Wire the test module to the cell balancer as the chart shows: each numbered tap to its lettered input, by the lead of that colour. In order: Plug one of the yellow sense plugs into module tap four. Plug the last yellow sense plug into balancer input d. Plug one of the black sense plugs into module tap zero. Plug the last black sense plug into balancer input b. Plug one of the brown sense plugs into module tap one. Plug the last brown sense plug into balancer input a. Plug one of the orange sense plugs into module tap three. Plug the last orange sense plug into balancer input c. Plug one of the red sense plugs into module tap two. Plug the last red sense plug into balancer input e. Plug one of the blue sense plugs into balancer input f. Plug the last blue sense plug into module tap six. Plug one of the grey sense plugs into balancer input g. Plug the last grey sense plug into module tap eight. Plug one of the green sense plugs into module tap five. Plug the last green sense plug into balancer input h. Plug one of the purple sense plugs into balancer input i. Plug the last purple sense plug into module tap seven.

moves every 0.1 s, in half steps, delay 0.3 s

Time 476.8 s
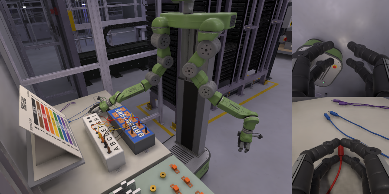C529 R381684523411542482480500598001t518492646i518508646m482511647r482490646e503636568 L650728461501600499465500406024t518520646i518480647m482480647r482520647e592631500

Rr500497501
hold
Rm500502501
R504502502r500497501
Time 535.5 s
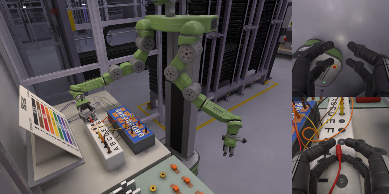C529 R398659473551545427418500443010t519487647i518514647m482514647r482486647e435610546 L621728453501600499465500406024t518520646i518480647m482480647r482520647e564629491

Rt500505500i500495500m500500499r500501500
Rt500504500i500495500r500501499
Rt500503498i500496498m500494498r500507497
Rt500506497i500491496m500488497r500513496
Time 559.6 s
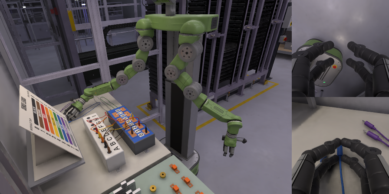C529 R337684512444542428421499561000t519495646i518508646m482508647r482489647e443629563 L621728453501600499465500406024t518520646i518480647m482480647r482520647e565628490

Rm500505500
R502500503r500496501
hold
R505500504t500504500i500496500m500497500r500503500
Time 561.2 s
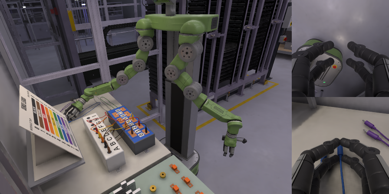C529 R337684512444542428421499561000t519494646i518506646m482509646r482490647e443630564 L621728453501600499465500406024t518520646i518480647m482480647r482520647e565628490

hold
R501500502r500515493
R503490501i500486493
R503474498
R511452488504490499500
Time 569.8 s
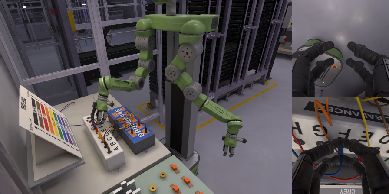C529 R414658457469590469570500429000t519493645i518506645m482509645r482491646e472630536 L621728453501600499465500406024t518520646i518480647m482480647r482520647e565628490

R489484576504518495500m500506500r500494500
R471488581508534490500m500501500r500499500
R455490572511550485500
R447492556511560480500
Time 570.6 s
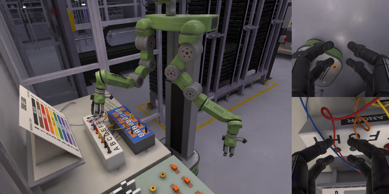C529 R406654478473596488537499407025t519480647i518521647m482521647r482479647e467623539 L621728453501600499465500406024t518520646i518480647m482480647r482520647e565628490

R442494528498562480500
R442498525496560481500e437456485
R441500524495560479500e436458491
R440502522492560481500
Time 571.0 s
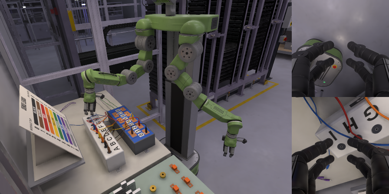C529 R394653484485599500493499400025t519480647i518521647m482521647r482480647e455612534 L621728453501600499465500406024t518520646i518480647m482480647r482520647e565628490

R442502521490560482500
R444502521487560485500
R443502523485562486500
R443504523484562487500
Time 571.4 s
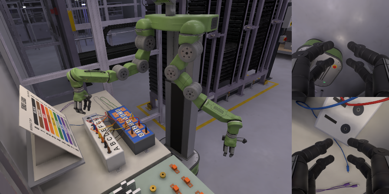C529 R384653488499600501456500410025t519480647i518521647m482521647r482480647e445606533 L621728453501600499465500406024t518520646i518480647m482480647r482520647e565628490

R442506521482562488500
R443508520480562492500
R446508520479562495500
R449508521478562496500
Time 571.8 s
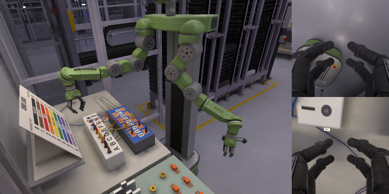C529 R372654492509599489421501438025t519480647i518521647m482521647r482480647e433598536 L621728453501600499465500406024t518520646i518480647m482480647r482520647e565628490

R449508521477562499500e491520533
R452512519478562500500e503532532
R453512516478562503500e510540529 Le498502501
R456512513477564506500
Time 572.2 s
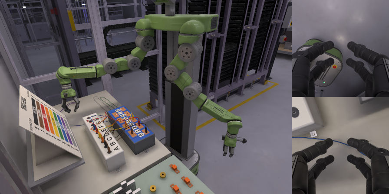C529 R360656495507596472402500479025t519480647i518521647m482521647r482480647e427596542 L621728453501600499465500406024t518520646i518480647m482480647r482520647e565628490

R459514514478564508500
R464514511478564510500
R467514508479564512500
R472518502481562515500
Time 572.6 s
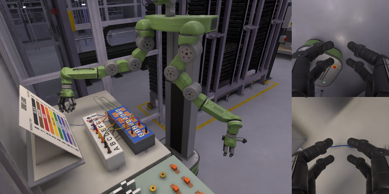C529 R349659498490590458403500524025t519480647i518521647m482521647r482480647e429603548 L621728453501600499465500406024t518520646i518480647m482480647r482520647e565628491

R476518497484562519500
R481520494486564519500
R484520491488564521500
R489524491490562521500
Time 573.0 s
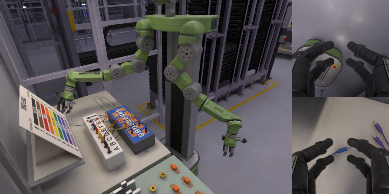C529 R340662500460581457427501568025t519480647i518521647m482521647r482480647e439615551 L621728453501600499465500406024t518520646i518480647m482480647r482520647e565628491

R494528492493560522500
R498536494495552521500
R502542496498540518500
R503538498501524512500
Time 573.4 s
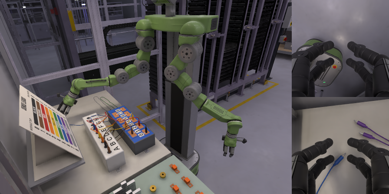C529 R336666499438573472459501591025t519480647i518521647m482521647r482480647e446620548 L621728453501600499465500406024t518520646i518480647m482480647r482520647e565628491

R504532499
R503518501
hold
hold
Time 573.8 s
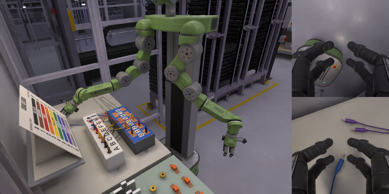C529 R335674499424565490487500599025t519480647i518521647m482521647r482480647e449624543 L621728453501600499465500406024t518520646i518480647m482480647r482520647e565628491

R503498501
hold
hold
hold
R503498501
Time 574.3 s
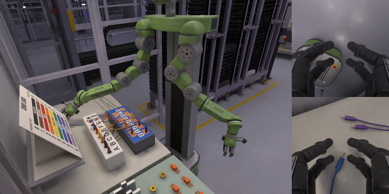C529 R335677499424564491488499599025t519480647i518521647m482521647r482480647e449625543 L621728453501600499465500406024t518520646i518480647m482480647r482520647e565628491

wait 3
R501508502499500498500
R504518502498498497500
R504528502
R505532504501498497500
R504526502
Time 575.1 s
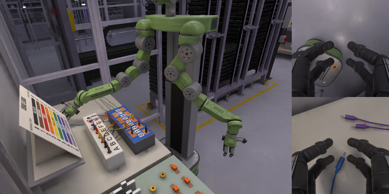C529 R335678499424565491488500599025t519480647i518521647m482521647r482480647e449625543 L621728453501600499465500406024t518520646i518480647m482480647r482520647e565628491

R503516501t500504500i500497500m500496500r500503500
Rt500506500i500495500m500494500r500505500
Rt500506500i500495500r500505500
Rt500506500i500495500m500494500r500505500
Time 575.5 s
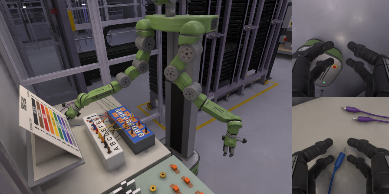C529 R336684499425566490487500599024t519480647i518520647m482520647r482480647e448626543 L621728453501600499465500406024t518520646i518480647m482480647r482520647e565628491

R501504502t500506500i500495500m500494500r500505500
Rt500506500i500495500m500494500r500505500
Rt500506500i500495500m500493500r500506500
Rt500506499i500495500m500499499r500501499
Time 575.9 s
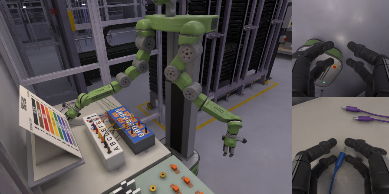C529 R336684499425566490487500599012t519487647i518515647m482515647r482485647e448626543 L621728453501600499465500406024t518520646i518480647m482480647r482520647e565628491

R501504502499498498500i500495500r500500499
R503506501499488498500t500502500i500495500
R507504500500474500500t500502499i500497498m500494498r500505498
R509504499500462500500t500504498i500495497m500491498r500508498
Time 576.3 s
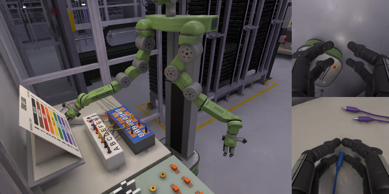C529 R336684499425566490486500599000t519495647i518509647m482514648r482487647e448625543 L621728453501600499465500406024t518520646i518480647m482480647r482520647e565628491

R509504499499454498500r500507498
R509502496499448498500
R509504496499446498500
R508502494498446501500
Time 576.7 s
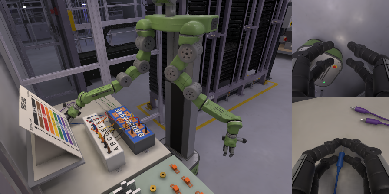C529 R337684498430566472463500593000t519496646i518508646m482513647r482488647e449626548 L621728453501600499465500406024t518520646i518480647m482480647r482520647e565628491

R508502494498448501500
R507500495497456499500
R506500498499468498500t500503499
R504500499499482498500t500498499i500499499m500496498r500503499
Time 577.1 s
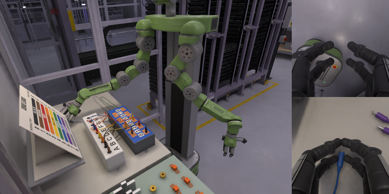C529 R339684496444566449432500574000t519496646i518508646m482513647r482488647e445626552 L621728453501600499465500406024t518520646i518480647m482480647r482520647e565628491

Rt500491500i500505500m500501499r500498500
Rt500487500i500509500m500504499r500495500
Rm500504500r500495500
Rm500504500r500495500
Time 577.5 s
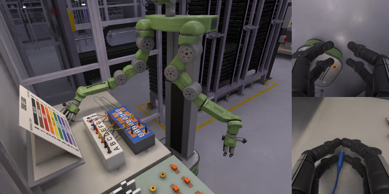C529 R340684495453566441422500563000t519494646i518508646m482513647r482488647e441624553 L621728453501600499465500406024t518520646i518480647m482480647r482520647e565628491

Rt500499500m500504500r500496500
Rr500497500
R501496502t500502500i500499500m500500501r500501500
R501486502t500503499i500495499m500496499r500505499
